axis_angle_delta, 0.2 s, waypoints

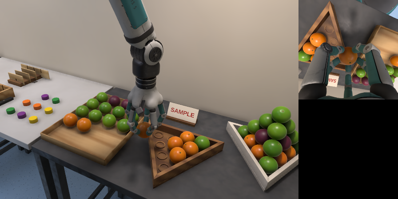R 569 -14 972, 0 0 -100, 20 98 0, 45, tips 0 -30 146, 28 -9 146, 18 25 146, -18 24 146, -30 -10 146. Base. Camera 194 -467 1404, 57 66 -49, 77 -64 4

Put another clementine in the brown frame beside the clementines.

position: 2.6 -3.7 -1.2; rotation: -0.01 0.03 -1.00 3.8; gripper: 3.0; thumb: 0.0 0.9 -0.4; index: -1.4 0.5 -0.6; middle: -0.9 -1.2 -0.6; ring: 0.9 -1.2 -0.6; little: 1.5 0.5 -0.6
base: 0.0 0.0 0.0
